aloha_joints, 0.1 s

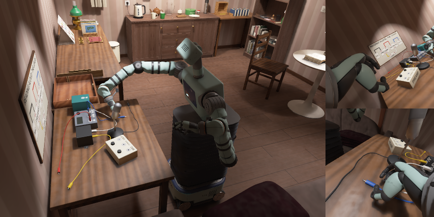R joints 105 42 -124 49 -32 92 77, 575 -172 32, -47 1 -88, 10 99 -5, 14, tips 14 21 91, 14 58 91, 5 37 62. L joints 10 45 63 132 127 -99 37, 379 382 264, 47 -46 -76, -79 17 -59, 15, tips 14 -20 91, 14 -59 92, 5 -37 62. Torso joints 153. Base. Camera 772 1215 998, -29 -78 -55, -94 33 4
[0.182, 0.790, 1.103, 2.311, 2.219, -1.732, 0.651, 0.19, 0.014, -0.020, 0.091, 0.014, -0.059, 0.092, 0.005, -0.037, 0.062, 1.835, 0.734, -2.165, 0.849, -0.566, 1.604, 1.348, 0.17, 0.014, 0.021, 0.091, 0.014, 0.058, 0.091, 0.005, 0.037, 0.062, 0.153, 0.000, 0.000, 0.000]

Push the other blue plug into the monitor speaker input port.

[0.183, 0.791, 1.103, 2.310, 2.219, -1.732, 0.651, 0.19, 0.013, -0.019, 0.091, 0.014, -0.059, 0.092, 0.005, -0.037, 0.062, 1.814, 0.758, -2.159, 0.927, -0.542, 1.508, 1.369, 0.17, 0.014, 0.021, 0.091, 0.014, 0.058, 0.091, 0.005, 0.036, 0.063, 0.152, 0.000, 0.000, 0.000]
